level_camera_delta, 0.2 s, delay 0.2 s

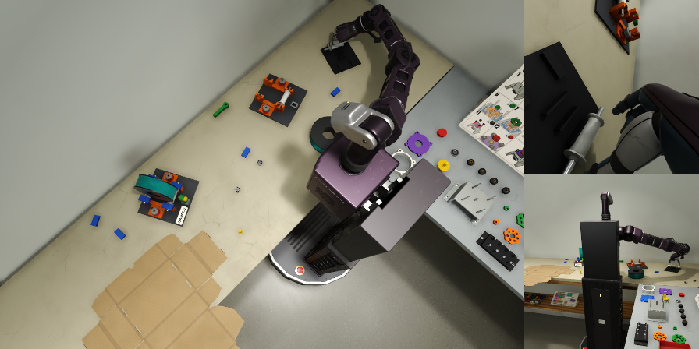R 304 1251 958, -18 90 40, -91 0 -41, 51, tips 12 -4 105, 13 83 105, 5 36 62, -8 34 55, -18 33 50. Base. Camera 1305, -1 96 29, 100 1 0

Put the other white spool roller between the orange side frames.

R498522498500499500500t500500500m500500500r500501500l500500500 B500500500
